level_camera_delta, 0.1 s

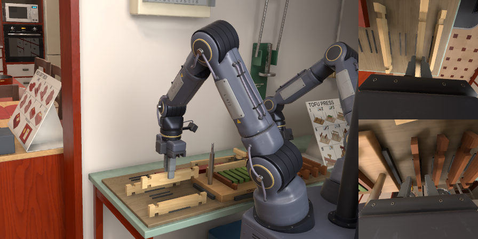R 436 531 1462, 20 93 -32, 85 0 53, 32. L -9 488 1172, 0 100 1, 53 1 -85, 11. Base. Camera 1402, 1 25 97, 100 -5 0

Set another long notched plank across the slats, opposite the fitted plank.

R500500500 L502440501500500500489 B500500500
